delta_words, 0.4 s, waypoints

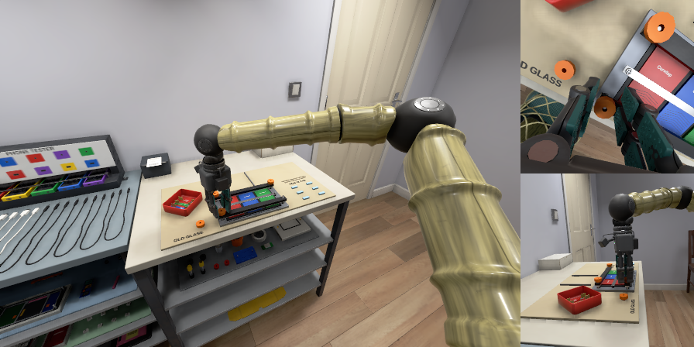R -134 410 494, 0 100 0, 79 0 61, 32. Camera 475, 0 50 87, 100 0 0

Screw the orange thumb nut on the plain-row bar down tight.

R right 5 near 8 tipaway 0
